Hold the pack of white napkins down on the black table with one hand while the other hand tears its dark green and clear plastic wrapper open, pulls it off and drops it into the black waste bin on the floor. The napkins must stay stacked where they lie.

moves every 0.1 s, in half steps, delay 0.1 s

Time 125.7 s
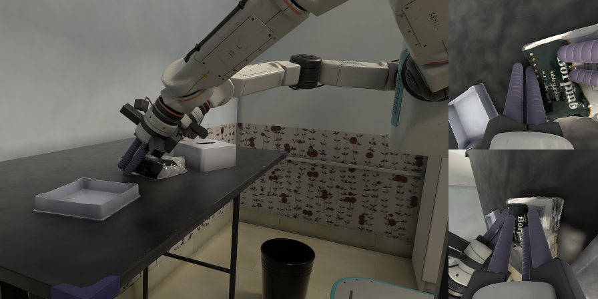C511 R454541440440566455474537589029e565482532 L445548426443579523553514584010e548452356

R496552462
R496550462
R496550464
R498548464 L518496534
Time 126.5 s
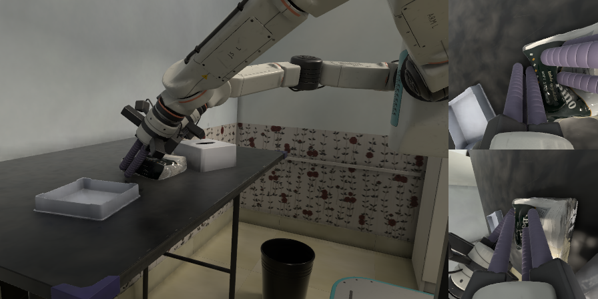C511 R452541438440566455474537589029e565483529 L445549427443579524554514583010e547452357

hold
hold
hold
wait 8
R506540475 L515492527
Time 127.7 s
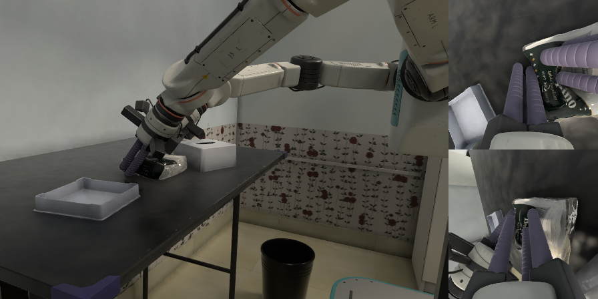C511 R452541437440566455474537589029e565483528 L445549427444579524554513583010e547452357

R506532477 L512490521
R506526481 L510490515
R507518485 L507490511
R507510487 L505488508
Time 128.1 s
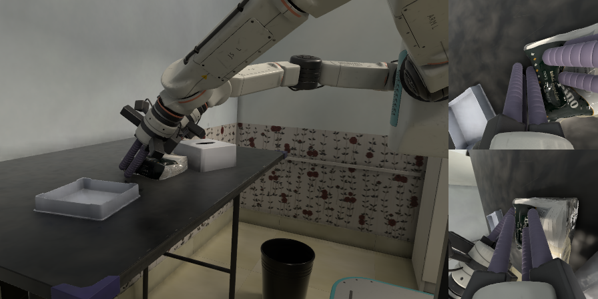C511 R453540438440566455474537589029e565482530 L445549427444579525555512583012e548452355

R509504491 L504486504
R507492491 L502478500
R508478495 L500468496
R521466508 L499456494e512490495
